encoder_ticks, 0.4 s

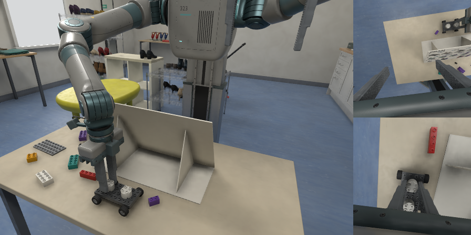R joints 77 14 -109 68 86 -65 -33, 674 -70 791, -1 0 -100, -100 0 1, 30. L joints 114 50 -95 107 109 -99 58, 550 287 1216, 0 0 -100, 0 -100 0, 128. Torso joints 781. Base. Camera 1050 301 1249, -84 -34 -42, -39 92 3
2929,2204,810,2824,3031,1304,1676,30,3346,2621,970,3270,3285,926,2706,128,781,0,0,2048

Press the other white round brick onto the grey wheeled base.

2930,2205,810,2829,3029,1302,1680,42,3347,2622,971,3271,3286,926,2706,128,781,0,0,2048
